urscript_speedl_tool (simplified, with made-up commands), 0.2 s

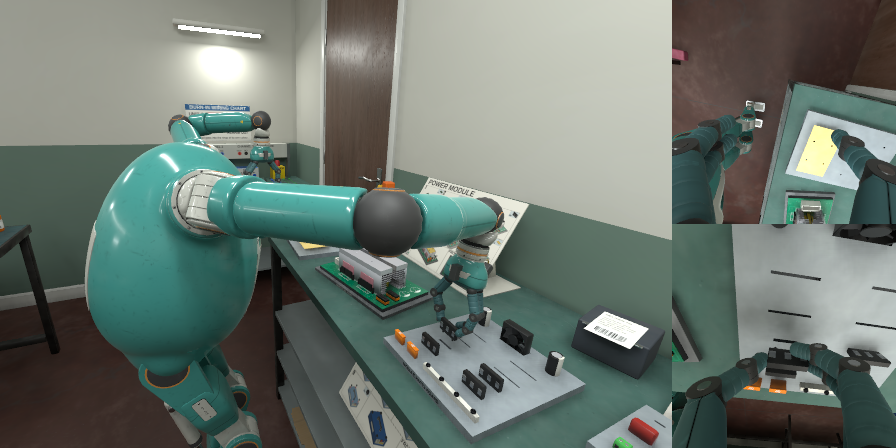R 254 411 611, -16 98 -7, 57 3 -82, 31, tips 0 -25 144, 12 14 143, -12 31 147. L -274 262 1269, -1 100 0, 83 1 55, 105, tips 0 62 145, 12 -61 147, -12 -61 147. Base. Camera 482, 1 31 95, 100 -2 0

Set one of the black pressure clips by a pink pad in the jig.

right: speedl(in_tool([-0.004, -0.066, -0.141, 0.00, 0.00, 0.00]), a=5)
right: rq_move(221)
right: set_thumb([0.000, -0.024, 0.006])
right: set_index([0.000, 0.017, 0.005])
right: set_middle([0.000, 0.017, 0.005])
left: speedl(in_tool([0.000, 0.000, 0.000, 0.00, 0.00, 0.00]), a=5)
left: rq_move(41)
left: set_thumb([0.000, 0.000, 0.000])
left: set_index([0.000, 0.000, 0.000])
left: set_middle([0.000, 0.000, 0.000])
set_base([0.000, 0.000, 0.00])
